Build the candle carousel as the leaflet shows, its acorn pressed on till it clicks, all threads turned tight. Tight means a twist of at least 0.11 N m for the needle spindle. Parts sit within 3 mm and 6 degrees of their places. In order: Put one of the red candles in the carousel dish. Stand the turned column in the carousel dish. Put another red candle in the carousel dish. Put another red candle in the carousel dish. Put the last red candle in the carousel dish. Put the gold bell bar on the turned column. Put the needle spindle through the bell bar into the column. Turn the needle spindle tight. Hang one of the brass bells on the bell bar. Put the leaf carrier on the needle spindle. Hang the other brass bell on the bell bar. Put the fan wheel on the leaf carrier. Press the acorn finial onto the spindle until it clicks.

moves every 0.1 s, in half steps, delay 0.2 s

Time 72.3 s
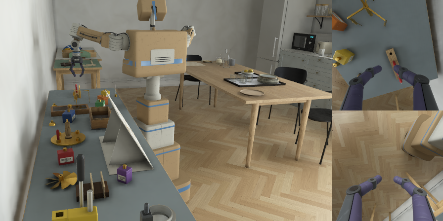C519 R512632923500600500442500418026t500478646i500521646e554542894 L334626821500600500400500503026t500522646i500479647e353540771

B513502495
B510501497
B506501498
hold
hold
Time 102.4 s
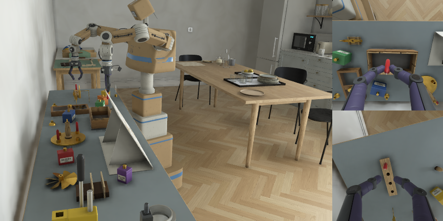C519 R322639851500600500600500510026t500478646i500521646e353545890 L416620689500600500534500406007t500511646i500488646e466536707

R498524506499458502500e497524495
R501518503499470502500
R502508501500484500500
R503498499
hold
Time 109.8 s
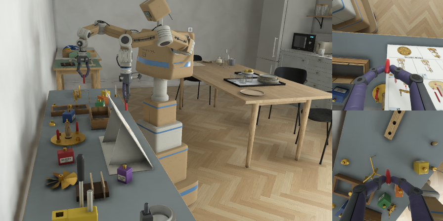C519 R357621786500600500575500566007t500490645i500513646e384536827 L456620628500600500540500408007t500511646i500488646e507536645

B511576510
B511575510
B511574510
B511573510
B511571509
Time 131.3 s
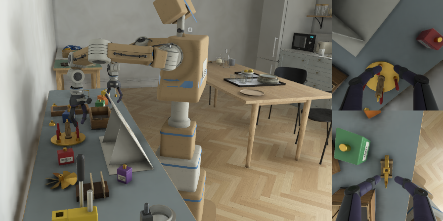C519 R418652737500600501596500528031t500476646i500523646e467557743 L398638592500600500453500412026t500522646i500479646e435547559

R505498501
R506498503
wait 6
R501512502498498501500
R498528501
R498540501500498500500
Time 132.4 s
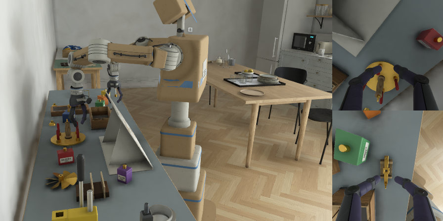C519 R418652737500600500596500529031t500476646i500523646e467558744 L398638592500600500453500412026t500522646i500479646e435547559

R500542500500498500500
R502538499
R504530500
R504516500
hold
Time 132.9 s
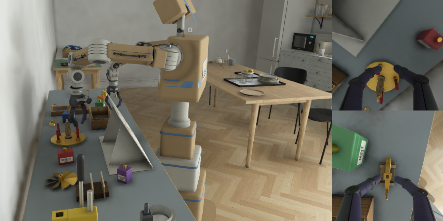C519 R417662737501600500595500530031t500476646i500523646e466565738 L398638592500600500453500412026t500522646i500479646e435547559

hold
Rt500504500i500496500
hold
Rt500504500i500496500
Rt500504500i500496500
Rt500504500i500496500
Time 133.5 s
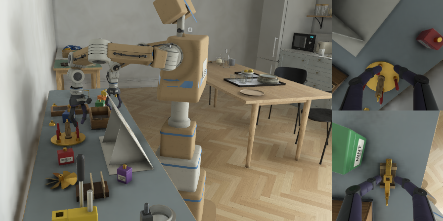C519 R417665737500600500595500530025t500479646i500520646e466567737 L398638592500600500453500412026t500522646i500479646e435547559

Rt500504500i500496500
Rt500504500i500496500
Rt500502499i500496499
Rt500509496i500485494
Rt500516492i500476488
Rt500518491i500473486
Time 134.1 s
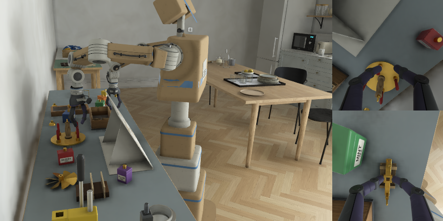C519 R417665737500600500595500530017t500483646i500517647e466567737 L398638592500600500453500412026t500522646i500479646e435547559

Rt500518492
hold
hold
R507484500 L504496479
R507470500 L506496455
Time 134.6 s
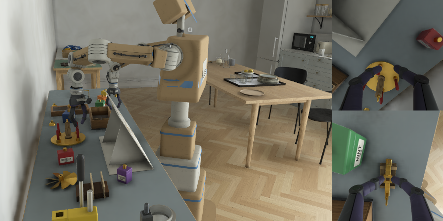C519 R417665737500600500595500530014t500485645i500515645e466567737 L398638592500600500453500412026t500522646i500479646e435547559

R516454504500506500500 L510492425
R527440510500516500500t500516493i500483493 L511490403
R545434518500530500500 L512486392e533488437
R556434525499542498500 L511484387
R561438530499550498500 L512482389
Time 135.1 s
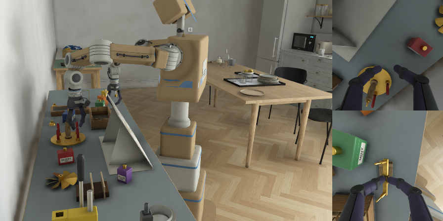C519 R420655739499600500597501522003t500487645i500507642e470558750 L399637575500600500453500412026t500522646i500479646e441545544

R562440531499554498500e543464563 L512482385498500501500e519500473
R564446530499554498500t500517491e545460557 L511482383
R564452530499550498500e545464550 L511484387
R560464528499540498500e541472539 L512488396
R550472522499532498500e531474526 L509488412
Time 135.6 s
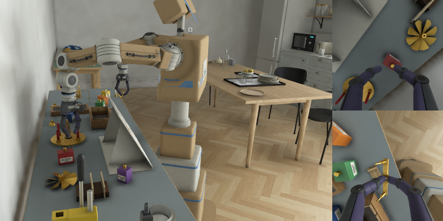C519 R433641745499600500598501482004t500487645i500507643e480549764 L401634548500600501453501412026t500522646i500479646e450544533

R538486517498520497500e521488516 L509494435
R526490513499512498500e517492513 L506494458
R517498509499506498500 L502496480
hold
R503498501i500484493
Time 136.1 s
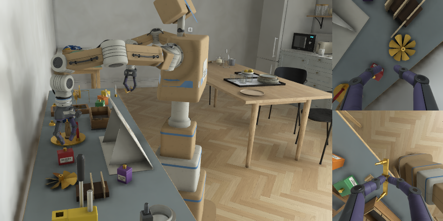C519 R445635750500600500591500458004t500487645i500508643e489544773 L403632527500600501453501412026t500522646i500479646e455545528

hold
hold
hold
hold
R501498502 L502494503
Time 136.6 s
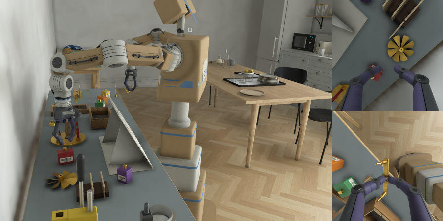C519 R445635751500600500590500457004t500487645i500508643e489544773 L403632526500600500453500412026t500522646i500479646e455545528

Rt500518490i500484493
L504496502
hold
hold
R496498498500496504500
R487500494501492506500
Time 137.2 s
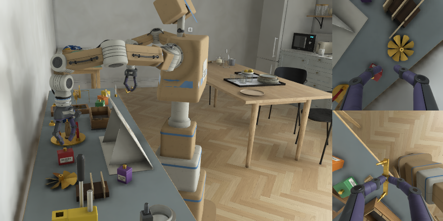C519 R445635751500600500591500457004t500487645i500509644e489544773 L403632526500600500453500412026t500522646i500479646e455545528

R480504489501488509500
R473508485500484512500
R469510483500482516500
R467514482501480518500
R464518482501478518500
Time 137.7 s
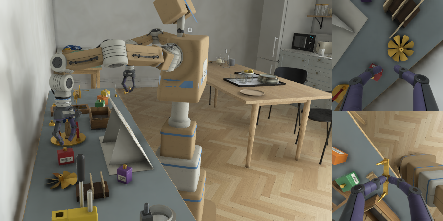C519 R440636748494600500594505465004t500488645i500509644e488545772 L403632526500600500453500412026t500522646i500479646e455545528

R462522482502476520500
R464526482502474520500
R466528481502474520500
R467530482501474522500
R470532485501474522500
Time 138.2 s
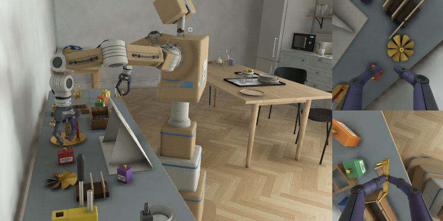C519 R429643743478597498597522487004t500488645i500509644e485550770 L403632526500600500453500412026t500522646i500479646e455545528

R475532489500476521500
R479534491500476521500
R485534495500476521500
R493532495501478518500
R497528499500480516500
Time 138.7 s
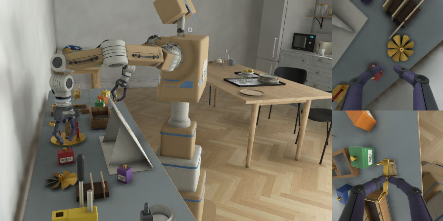C519 R421651739463593493593537507004t500488645i500509644e486557771 L403632526500600500453500412026t500522646i500479646e455545528

R501524502501482513500
R504520502500486512500
R504514502499490510500
R504508502500494507500
R503500501
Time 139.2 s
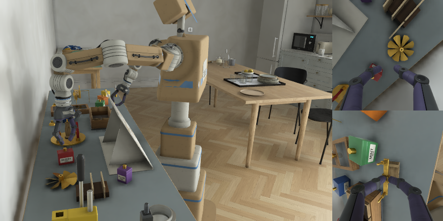C519 R419659738454588486585548523005t500488645i500509644e489563773 L403632526500600500453500412026t500522646i500479646e455545528

hold
hold
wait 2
Rt500519490i500484493
hold
hold
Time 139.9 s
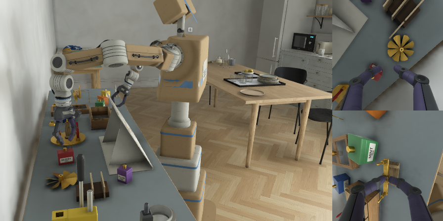C519 R419660738451586485582551525005t500488645i500509644e490564774 L403632526500600500453500412026t500522646i500479646e455545528

R503500501
R503504501
R503508501
R503510501
R503510501
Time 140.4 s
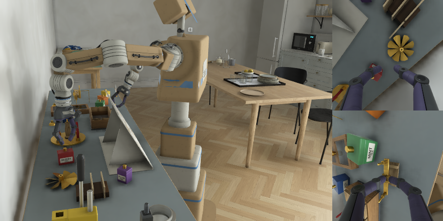C519 R419661738451586485582551525005t500488645i500510644e490565774 L403632526500600500453500412026t500522646i500479646e455545528

R503508501
R503506501e491502492
R503504501
R501502502
R503504501
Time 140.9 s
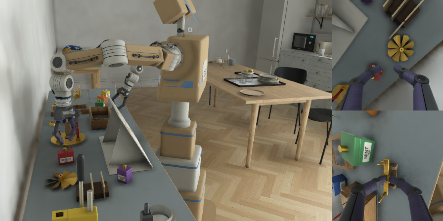C519 R419664738451586485582551525005t500488645i500510644e489566773 L403632526500600500453500412026t500522646i500479646e455544528

R503502501
R503502501
R503504501
R503496501
hold
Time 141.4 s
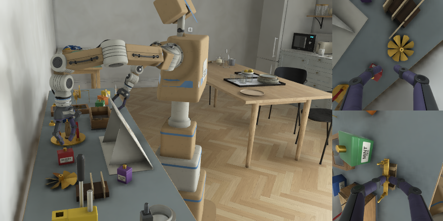C519 R419665738451586485582551525005t500488645i500509644e489567772 L403632526500600500453500412026t500522646i500479646e455544528

hold
hold
hold
hold
R501498502t500513493i500488495
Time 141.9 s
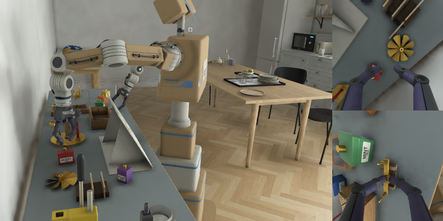C519 R419665738452586485582551525005t500488645i500510644e489567772 L403632526500600500453500412026t500522646i500479646e455544528

Rt500504498i500496499
Rt500499500i500501500
R503496501t500499500i500501500
Rt500499500
R503494501
R503492501
R503486501t500499500i500502500
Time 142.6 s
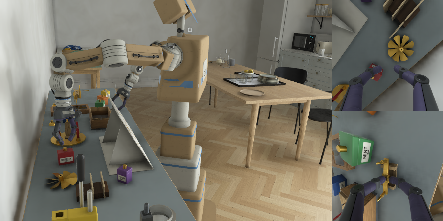C519 R419664738451586485582551525007t500487645i500511645e489567772 L403632526500600500453500412026t500522646i500479646e455544528

R501482502501500497500t500498500i500503501
R498478501501500490500t500498501i500504502
R495476499504500484500t500491501i500511502
R494474497508500474500t500491501i500510501
R493472500512500468500i500508500
